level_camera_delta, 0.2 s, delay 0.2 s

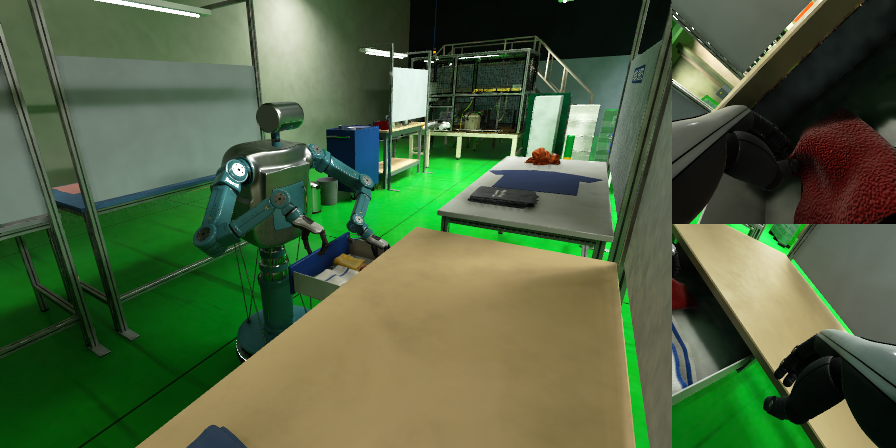R -90 526 1179, 3 100 -1, 97 -3 -26, 25, tips 15 27 124, 21 67 125, 4 67 125. L 198 736 1498, 22 97 -12, -85 25 46, 1, tips 19 -42 122, 24 -60 125, 3 -56 125. Base. Camera 1435, -1 34 94, 100 3 0

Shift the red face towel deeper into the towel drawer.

R500500500t500500500i500499500m500500500 L502507496499503498499t502470484i496524489m502513494 B500500500
